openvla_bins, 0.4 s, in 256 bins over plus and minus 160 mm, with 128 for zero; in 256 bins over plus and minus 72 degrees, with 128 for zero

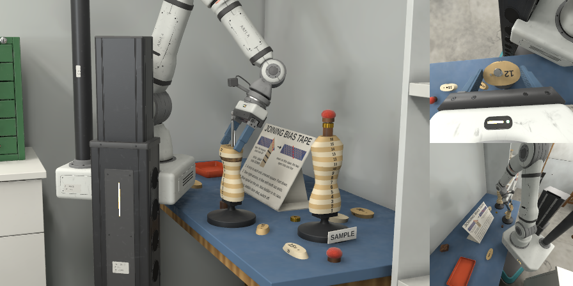R 46 3 1670, -50 86 -5, -36 -16 92, 83. Base. Camera 495, 1 -99 -17

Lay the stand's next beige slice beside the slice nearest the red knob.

128 118 126 128 128 128 166 128 128 128
